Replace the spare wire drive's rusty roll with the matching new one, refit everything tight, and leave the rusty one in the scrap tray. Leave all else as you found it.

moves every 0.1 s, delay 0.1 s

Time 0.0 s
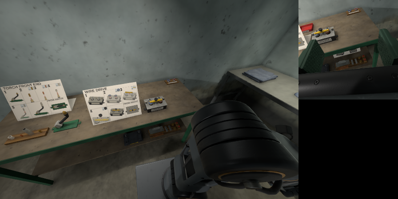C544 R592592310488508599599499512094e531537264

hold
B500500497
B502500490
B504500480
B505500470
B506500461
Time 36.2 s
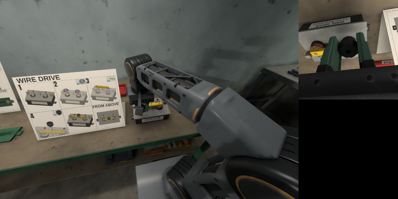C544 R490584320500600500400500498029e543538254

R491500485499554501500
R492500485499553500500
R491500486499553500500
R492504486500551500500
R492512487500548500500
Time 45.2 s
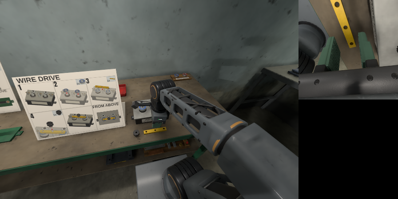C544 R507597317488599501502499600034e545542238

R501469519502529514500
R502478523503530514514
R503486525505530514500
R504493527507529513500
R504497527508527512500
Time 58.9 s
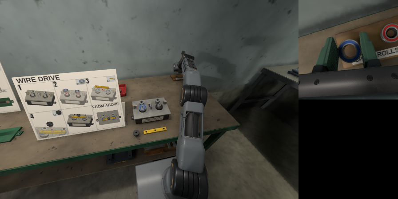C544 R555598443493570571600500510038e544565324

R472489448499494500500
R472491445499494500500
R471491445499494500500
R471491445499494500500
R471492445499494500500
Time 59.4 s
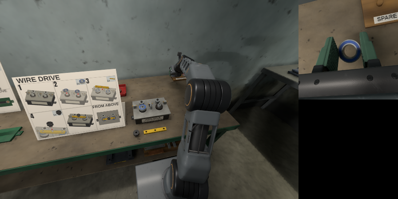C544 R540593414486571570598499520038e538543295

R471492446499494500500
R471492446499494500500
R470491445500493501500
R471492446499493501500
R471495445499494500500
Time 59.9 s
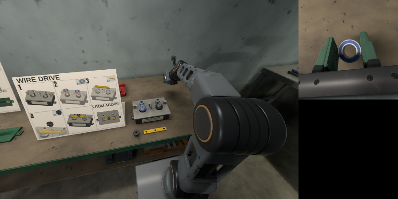C544 R524588384478570567595500531038e535537267

R471498446499494500500
R472501449499494500500
R475503454499494500500
R481503465
R488502478499497500500
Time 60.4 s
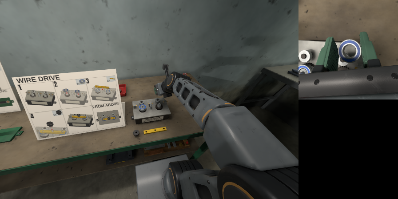C544 R511589358472571565592499540038e538540243

R494501490
hold
hold
hold
B499500500
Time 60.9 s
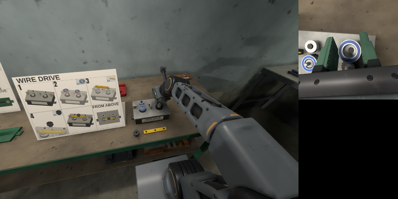C544 R510589355471571564591500541038e539540240

B491500500
B479500500
R500499498 B473500500
B477500500
hold
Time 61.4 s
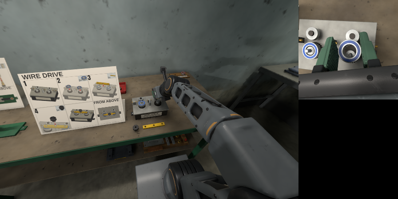C544 R510589355471571564591500541038e539540241

hold
hold
hold
hold
hold
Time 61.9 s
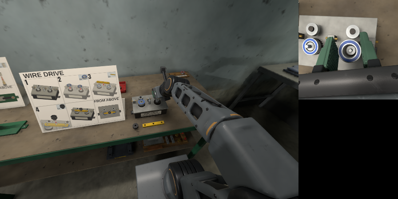C544 R510589355471571564591500541038e539540240

hold
R500507500
R500514500
R500517500
R501515500
R501514500
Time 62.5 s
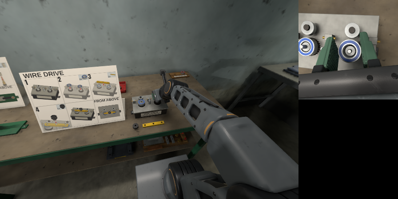C544 R510595355471571564591500542038e539540242

R501513500
R501508500
hold
hold
R501503501500500500510
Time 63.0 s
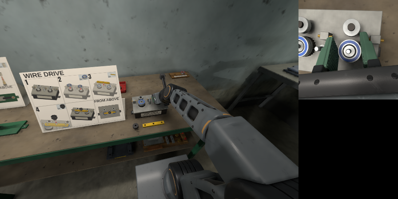C544 R510598355471571564591500541038e539540242

hold
R501503501499500499500
hold
R501494500
R501483500
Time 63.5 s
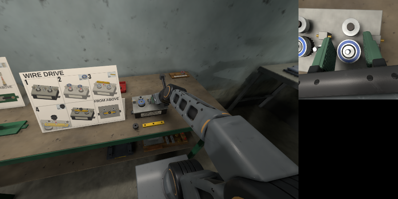C544 R510599355471572564591500542048e538540242

R499473497499496499500
R496472490496490498500
R493480482492483495500
R491492475488475492500
R490500472487471489500
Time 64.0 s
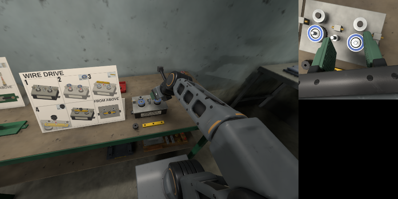C544 R507588348463580547578499562048e538540241

R490504471487469487500
R491507470488468486500
R493510471490469485500
R494515473492469484500
R494521475494469483500
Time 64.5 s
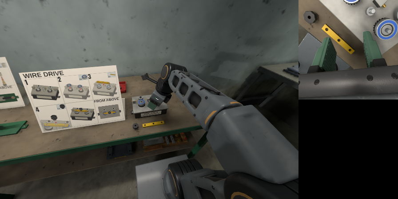C544 R503592332472595510531499595048e540539245

R495528478496470483497
R497534481498470483500
R498532486500475485500
R499525490501482489500
R500515494500489494500
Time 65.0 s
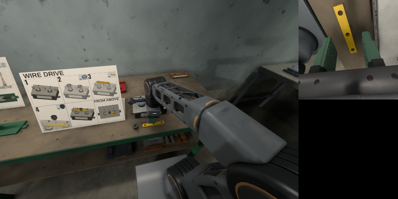C544 R502607323498600500483500598045e542538250

R500506498500495498500
hold
hold
R503505500500501500492
R506511501
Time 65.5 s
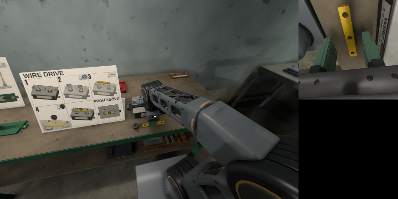C544 R502610323500600500478500598045e542538251

R508517502
R508519502
R505517501
R502513501
R500507501
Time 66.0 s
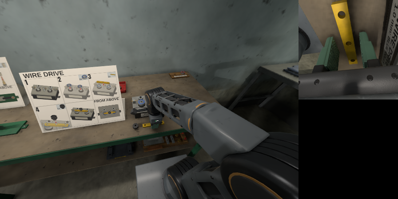C544 R505619323500600500479500598037e540538252

R500503500
hold
R500500500500500500462
hold
hold
hold
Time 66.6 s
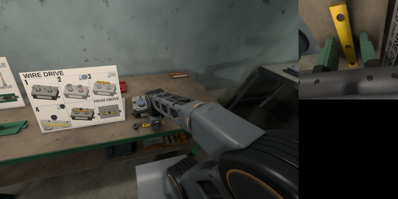C544 R505619323500600500479500598033e540538253

hold
hold
hold
hold
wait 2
R500490500
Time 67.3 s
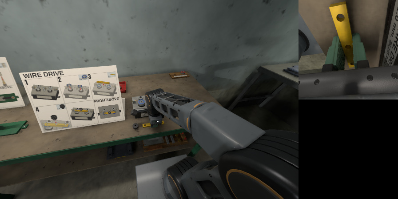C544 R505619323500600500479500598017e540538253

R500478500
R500463499
R500454501
R499450505
R497452513
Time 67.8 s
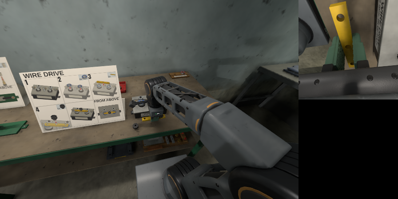C544 R505599324500600500479500598017e542539249

R494465528
R492480542
R491492550
R491499548
R493506535
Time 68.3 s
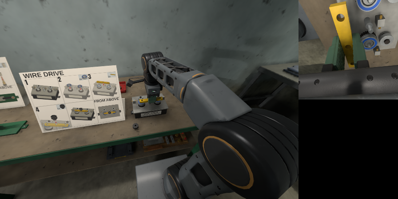C544 R501589345500600499479501598017e533537267

R496509518
R499506507
hold
R500501500
hold
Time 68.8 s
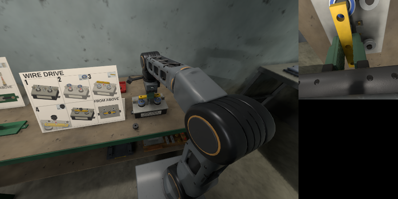C544 R500591350500600500479500598017e532537271

R500501500
R500504500
R500509500
R500511500
R500511501
R500511501
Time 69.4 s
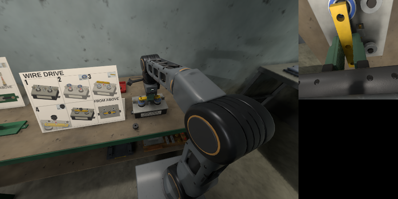C544 R500595350500600500479500598017e532537272

R500510500
R500506500
hold
hold
R500501500500500500515
hold
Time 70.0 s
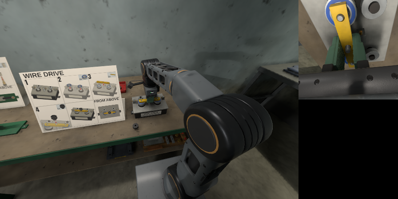C544 R500598350500600500479500598017e531537272

hold
hold
hold
hold
R500494500
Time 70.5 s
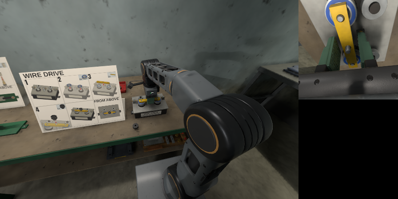C544 R500599350500600500479500598032e531537272

R500485500
R497478496
R492477488
R485483478
R478493469
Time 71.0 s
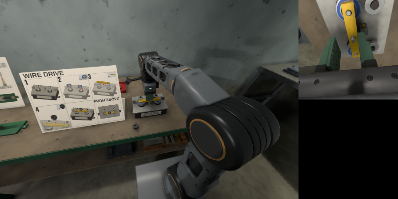C544 R496589345500600500479500598032e533537268

R474501462
R473504460
R474510462
R476519465499500501500
R481528471499500501524
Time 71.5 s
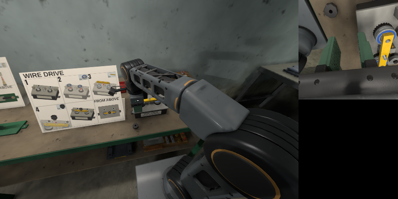C544 R483593324500600500479500598032e538537260

R486534479
R490533487
R494525492
R497515496
hold
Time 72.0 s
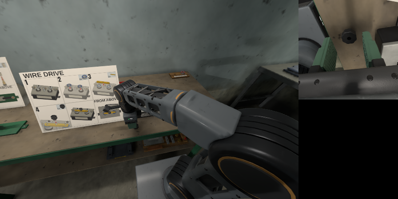C544 R478607317500600500479500598055e538537261

hold
hold
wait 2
R505506501500502500492
R510512502500503500500
R509516502500503500500
